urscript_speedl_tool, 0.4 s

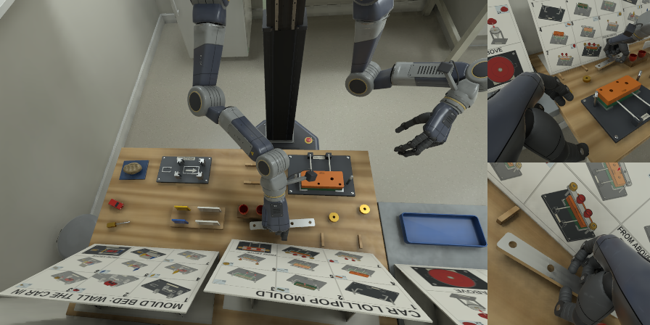R 36 810 195, 0 100 0, 4 0 -100, 9, tips 18 29 107, 19 63 108, 7 44 68, -10 40 60, -21 40 54. L 395 676 405, -59 81 5, 28 14 95, 64, tips 15 -7 124, 24 -86 125, 6 -87 125, -10 -40 66, -22 -39 59. Base. Camera 1647, -9 88 46, 100 10 0

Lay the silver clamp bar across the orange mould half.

speedl(in_tool([0.035, -0.033, -0.197, 0.00, 0.00, 0.03]), a=5) # right
rq_move(255) # right
set_thumb([0.000, 0.000, 0.000]) # right
set_index([0.000, 0.000, 0.000]) # right
set_middle([0.000, 0.000, -0.006]) # right
set_ring([0.000, 0.002, -0.003]) # right
set_little([-0.002, 0.001, -0.006]) # right
speedl(in_tool([0.001, 0.000, 0.000, 0.00, 0.00, 0.00]), a=5) # left
rq_move(84) # left
set_thumb([0.000, 0.000, 0.000]) # left
set_index([0.000, 0.000, 0.000]) # left
set_middle([0.000, 0.000, 0.000]) # left
set_ring([0.000, 0.000, 0.000]) # left
set_little([0.000, 0.000, 0.000]) # left
set_base([0.000, 0.000, 0.000])
